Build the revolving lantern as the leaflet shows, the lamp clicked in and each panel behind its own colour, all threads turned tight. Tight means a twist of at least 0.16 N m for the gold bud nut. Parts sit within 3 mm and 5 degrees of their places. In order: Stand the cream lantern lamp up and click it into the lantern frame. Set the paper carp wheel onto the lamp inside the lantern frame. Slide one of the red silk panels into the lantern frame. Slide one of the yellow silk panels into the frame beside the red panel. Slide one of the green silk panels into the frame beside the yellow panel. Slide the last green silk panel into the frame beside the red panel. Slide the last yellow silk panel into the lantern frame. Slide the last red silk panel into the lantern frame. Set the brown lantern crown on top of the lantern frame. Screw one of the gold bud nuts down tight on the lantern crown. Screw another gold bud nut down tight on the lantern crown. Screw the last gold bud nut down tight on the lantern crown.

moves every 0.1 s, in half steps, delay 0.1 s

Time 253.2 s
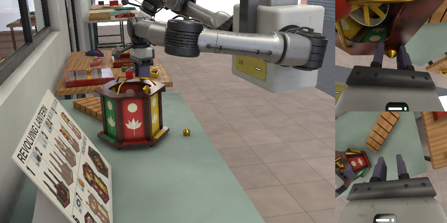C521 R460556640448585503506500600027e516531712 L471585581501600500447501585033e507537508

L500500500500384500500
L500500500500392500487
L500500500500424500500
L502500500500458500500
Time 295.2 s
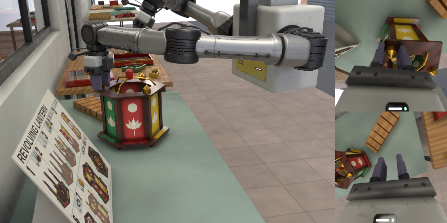C521 R460556640448585503506500600027e516531712 L437585555500600500540500591033e506543510

L500500502500384500500
L500498502500384500500
L500498500500384500500
L500500500500384500500
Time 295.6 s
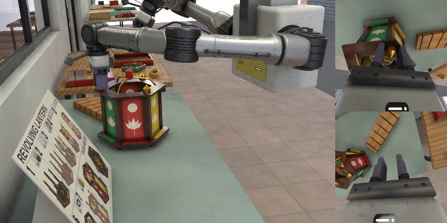C521 R460556640448585503506500600027e516531712 L437585555500600500456500590033e506542510

L500500500500384500500
L500500500500384500500
L500500500500384500500e502490500
L500500500500384500500
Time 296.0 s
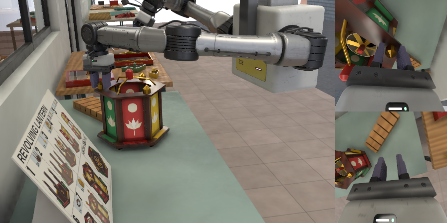C521 R460556640448585503506500600027e516531712 L437585555500600500403500524033e506541511

L500500500500390500488
L500500500500422500500
L500498500502458500500
L500500500500484500500
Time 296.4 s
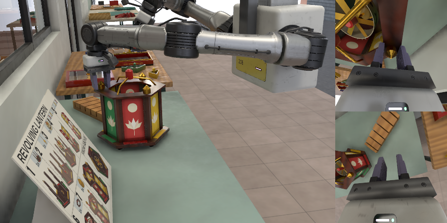C521 R460556640448585503506500600027e516531712 L437585555500600500413500451029e506540511

L500500500500496500500
hold
hold
hold
